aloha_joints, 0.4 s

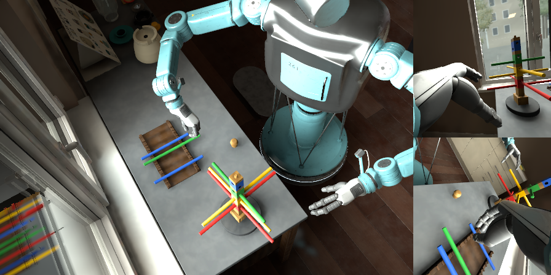R joints 74 59 -65 96 99 -66 -59, 526 -270 837, 14 -9 -99, 10 99 -7, 15, tips 15 32 124, 24 61 125, 7 62 126. L joints 31 81 -44 119 122 8 -15, 527 268 895, 40 -64 -65, -87 -4 -49, 96, tips 15 12 123, 21 -106 124, 4 -106 125. Torso joints 214. Base. Camera 1021 340 2094, -35 -37 -86, -58 80 -11
[0.537, 1.419, -0.770, 2.072, 2.134, 0.135, -0.257, 1.00, 0.015, 0.012, 0.123, 0.021, -0.106, 0.124, 0.004, -0.106, 0.125, 1.287, 1.038, -1.129, 1.677, 1.719, -1.154, -1.026, 0.15, 0.015, 0.032, 0.124, 0.024, 0.061, 0.125, 0.007, 0.062, 0.126, 0.214, 0.000, 0.000, 0.000]

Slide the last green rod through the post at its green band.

[0.534, 1.419, -0.769, 2.071, 2.131, 0.135, -0.254, 1.00, 0.015, 0.012, 0.123, 0.021, -0.106, 0.124, 0.004, -0.106, 0.125, 1.147, 1.089, -1.166, 1.590, 1.770, -0.939, -0.878, 0.16, 0.015, 0.032, 0.124, 0.024, 0.061, 0.125, 0.007, 0.062, 0.126, 0.214, 0.000, 0.000, 0.000]
